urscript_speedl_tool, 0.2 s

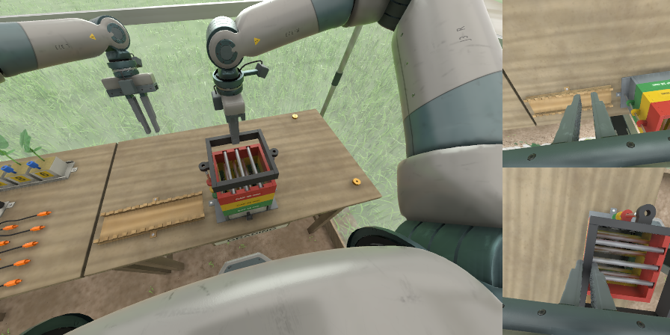R -52 392 385, -1 100 0, 25 0 -97, 13. L -345 406 443, 9 94 -33, 97 0 25, 19. Base. Camera 657, 0 82 57, 100 0 0

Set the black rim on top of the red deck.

speedl(in_tool([0.007, 0.000, 0.037, 0.00, 0.00, 0.00]), a=5) # right
rq_move(255) # right
speedl(in_tool([0.000, 0.000, 0.000, 0.00, 0.00, 0.00]), a=5) # left
rq_move(218) # left
set_base([0.000, 0.000, 0.00])
